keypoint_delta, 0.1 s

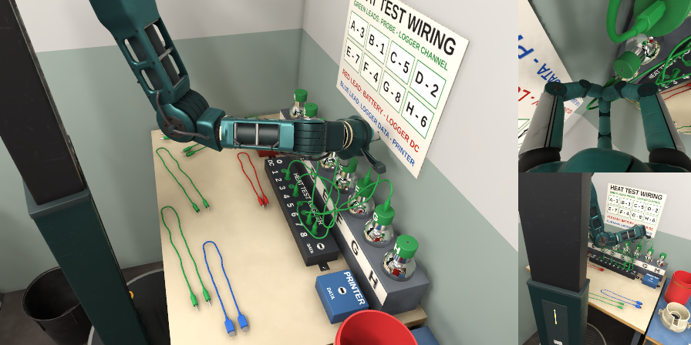R 233 551 744, 30 67 68, -93 35 6, 0, tips 0 -10 138, 4 2 135, -9 5 138. Base. Camera 797, 1 65 76, 100 -1 0

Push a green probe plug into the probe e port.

R500500500506498500494503500t500517486i483490484m520488480 B500500500
